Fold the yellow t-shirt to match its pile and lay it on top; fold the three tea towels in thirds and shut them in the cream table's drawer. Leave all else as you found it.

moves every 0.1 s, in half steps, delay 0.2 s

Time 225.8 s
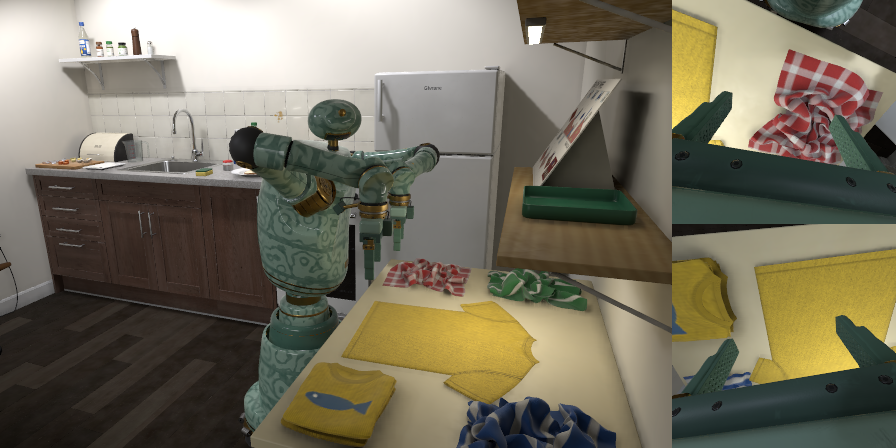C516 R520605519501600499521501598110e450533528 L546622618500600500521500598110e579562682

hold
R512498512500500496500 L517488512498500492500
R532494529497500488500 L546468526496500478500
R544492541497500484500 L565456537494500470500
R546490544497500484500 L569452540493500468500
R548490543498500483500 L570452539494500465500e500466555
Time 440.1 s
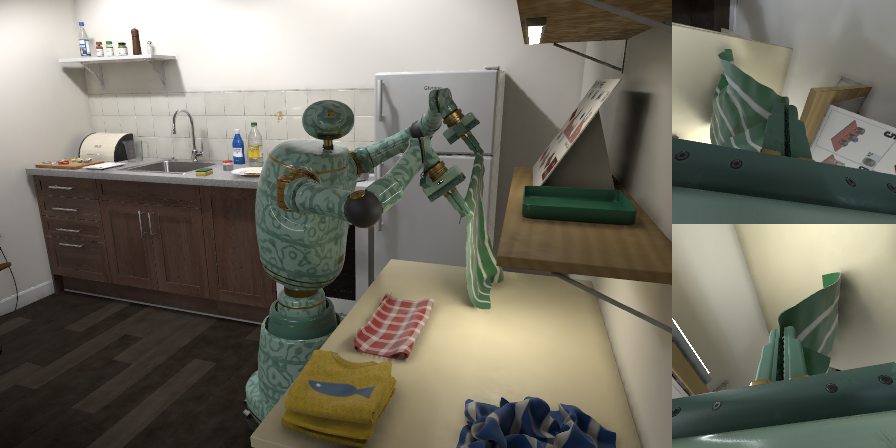C516 R588590581556580479425560529004e514574541 L614559650556580478575440472002e580545728

R454548516507500519500 L455548517508500521500
R454546516506500517500 L453546518507500519500
R452544517506500517500e494512496 L451544517506500517500
R451544517506500517500 L449542518505500515500
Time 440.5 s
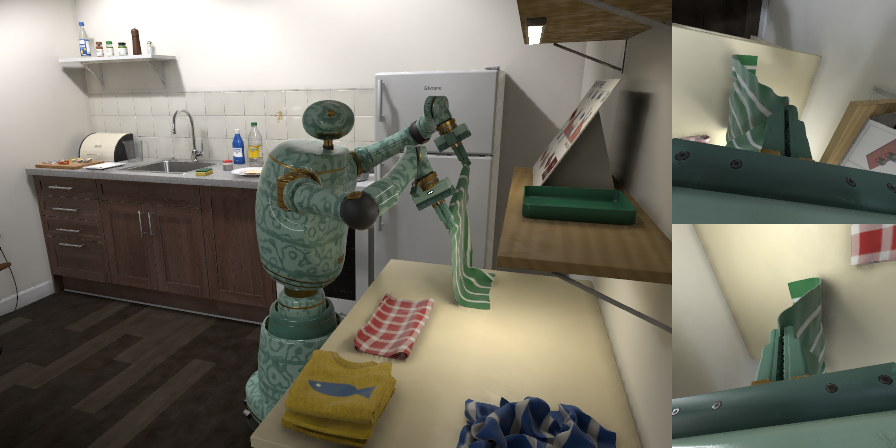C516 R578601584545588483418548531004e512575539 L605569654545588483582452469002e580546732

R451542517506500517500 L449542518506500517500
R452542517506500517500 L451542517506500517500
R452542517506500517500 L453542518508500516500
R452544517503500516500 L453544518508500516500
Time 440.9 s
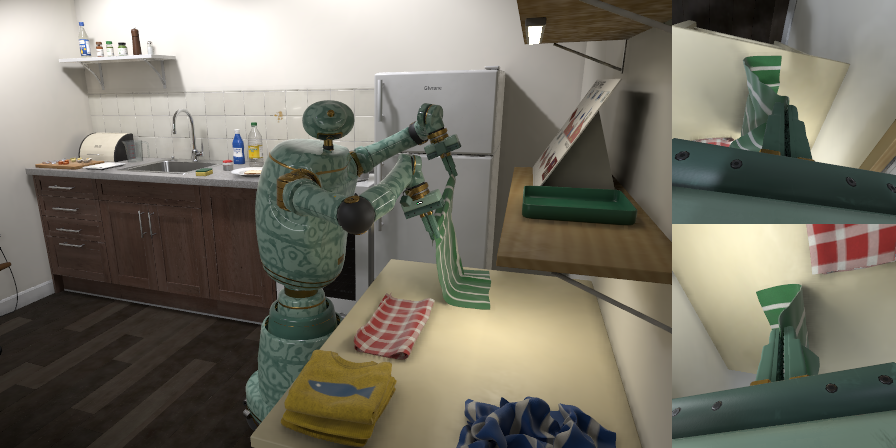C516 R570609588536592487414538533004e510577538 L596577657536592486586461467002e580546735

R452542517503500516500 L452544517506500517500
R454542516506500517500 L452544517506500517500
R454544516506500517500 L453544518506500517500
R454544516505500515500 L454544516505500515500
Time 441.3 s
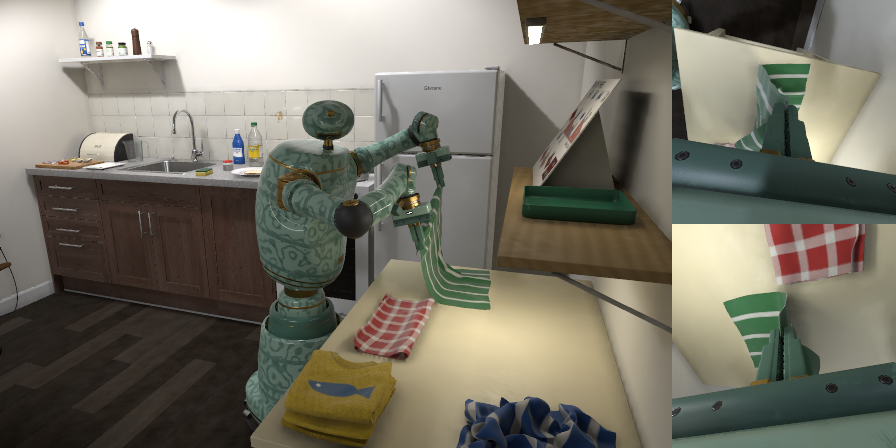C516 R559620592524597491410525534004e508580536 L585588661524597491590474466002e580549737

R454544516505500515500 L455544517505500515500
R456544515505500515500e494530501 L455542517505500515500
R456544515504500513500 L454544516504500513500
R456546515504500513500 L456546515506500513500
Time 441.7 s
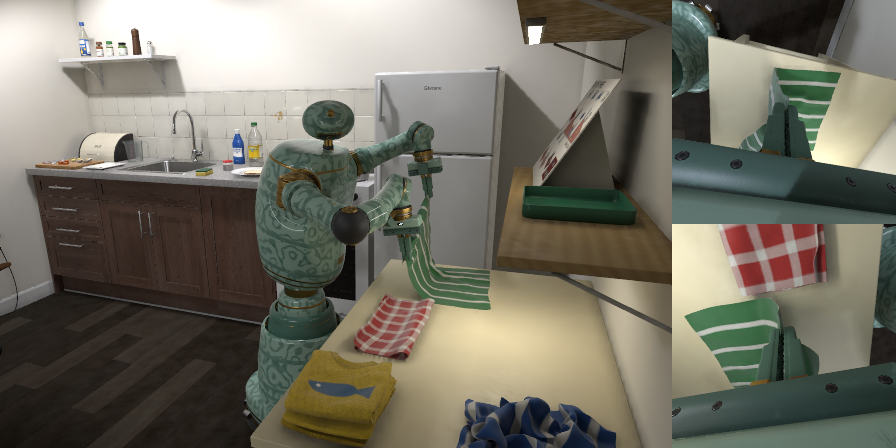C516 R550629595513599495407514535004e506585536 L576597665513599495592486465002e580552739

R458542514503500512500 L459542516506500513500
R473524509504500507500 L474524511
R491508504
hold
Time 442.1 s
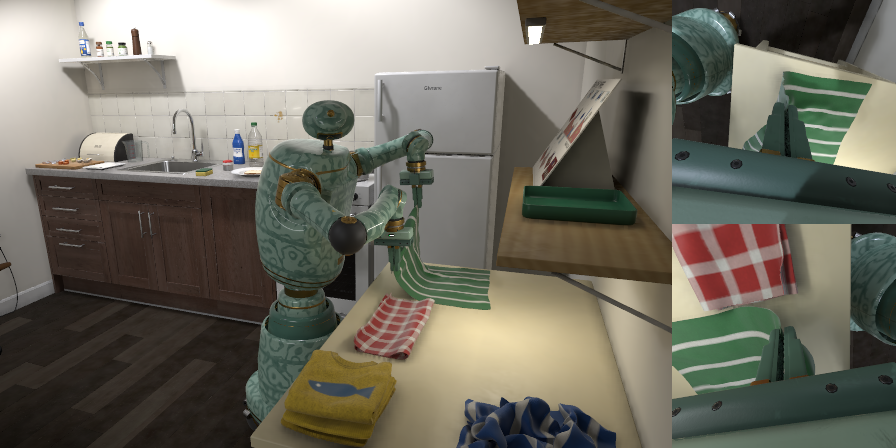C516 R542637598506600498407506535004e505589536 L569605668506600498593494464002e581555740

R500500500
hold
hold
hold
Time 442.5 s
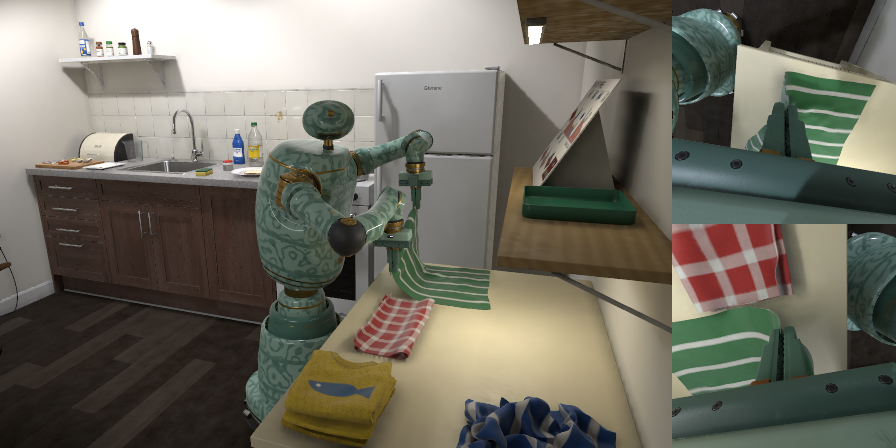C516 R542638598506600499407506535004e504590536 L568606668506600498593494464002e581555740

hold
hold
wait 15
R497506504499500503500 L492528502502500504500
R494512505500500504500 L485556501
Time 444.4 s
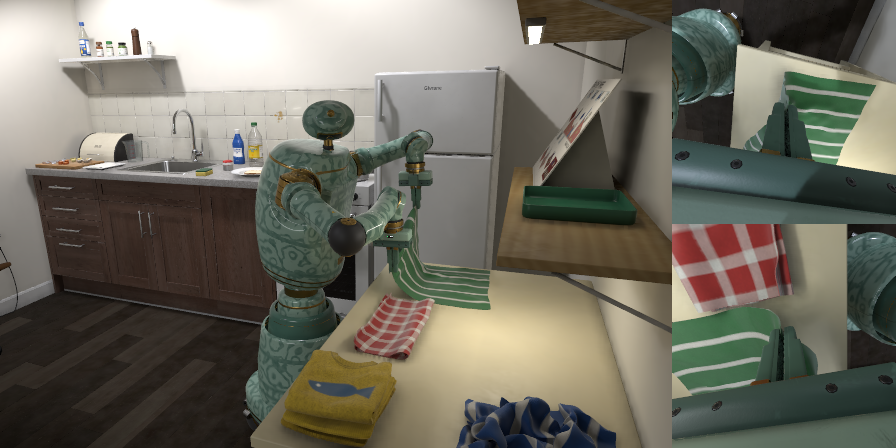C516 R542638598506600499407506535004e504590536 L568606668506600498593494464002e581555740

R495516507501500506500 L481568503501500506500
R495516507503500505500 L479564503501500506500
R495516507503500505500 L478566504
R495514504 L478564504502500504500e508552494
